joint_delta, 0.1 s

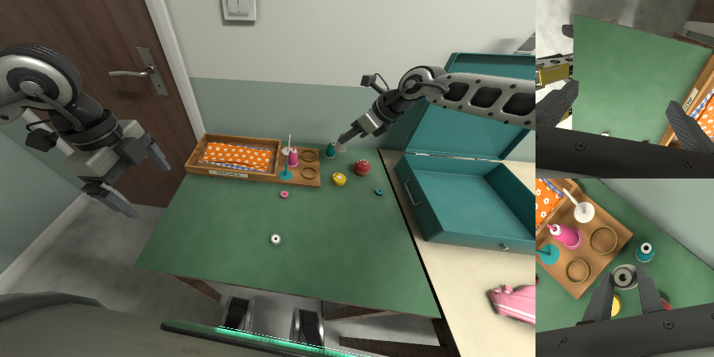R joints 93 38 -103 76 -75 53 -20, 594 -157 907, 29 38 -88, 80 -60 0, 28. L joints 81 84 -73 134 -81 92 -39, 301 287 950, 0 -10 -99, 100 1 0, 110. Torso joints 372. Base. Head 9 50. Camera 116 12 1241, 64 10 -76, 15 -99 0

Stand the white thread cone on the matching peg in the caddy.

R534470501489513525524495 L502500502499503503500500 T498 B500500500
